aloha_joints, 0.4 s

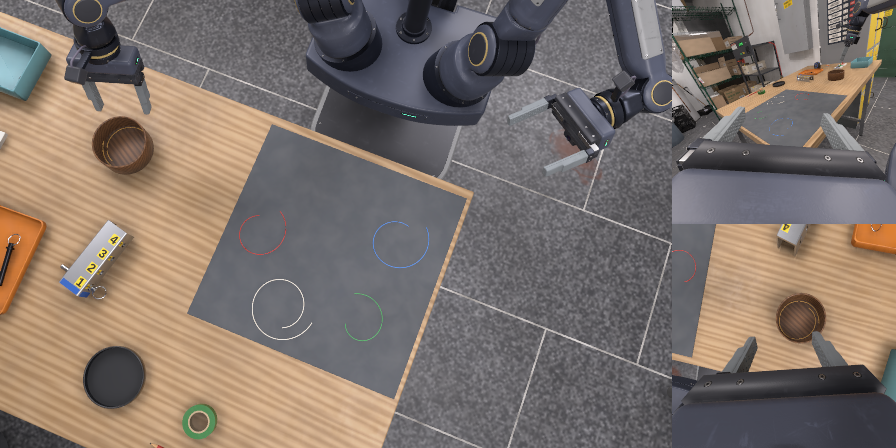R joints -19 16 -58 68 16 78 126, 480 -450 145, 37 10 -92, 27 -96 0, 80. L joints 27 -20 -21 120 64 87 47, 321 281 194, 67 -74 -7, -72 -62 -31, 110. Torso joints 336. Base. Camera 749 67 1108, -19 -7 -98, -33 94 0
[0.475, -0.348, -0.370, 2.098, 1.124, 1.519, 0.819, 1.00, -0.335, 0.281, -1.020, 1.179, 0.273, 1.361, 2.193, 0.72, 0.336, 0.000, 0.000, 0.000]

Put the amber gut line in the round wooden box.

[0.476, -0.349, -0.370, 2.098, 1.124, 1.519, 0.819, 1.00, -0.431, 0.181, -1.032, 1.240, 0.212, 1.317, 2.253, 0.72, 0.336, 0.000, 0.000, 0.000]
